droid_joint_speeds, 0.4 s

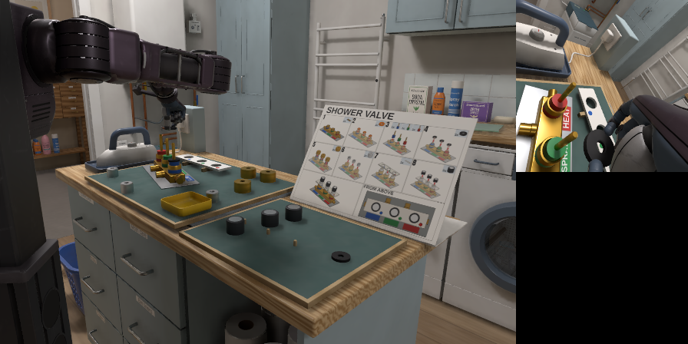R joints 78 47 -81 90 -129 70 -120, 606 -221 168, -1 0 -100, 98 -20 0, 19, tips 13 18 90, 14 61 91, 6 38 54, -8 35 48, -18 35 43. Torso joints 712. Base. Camera -652 -417 372, 96 -6 -27, -7 -100 0

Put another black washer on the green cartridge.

[-0.05, -0.17, -0.02, -0.24, -0.01, -0.14, -0.12, 0.95, 0.000, 0.000, 0.000, 0.000, 0.000, 0.000, 0.000, 0.000, 0.000, 0.000, 0.000, 0.000, 0.000, 0.000, 0.000, 0.000, 0.000, 0.000, 0.000]
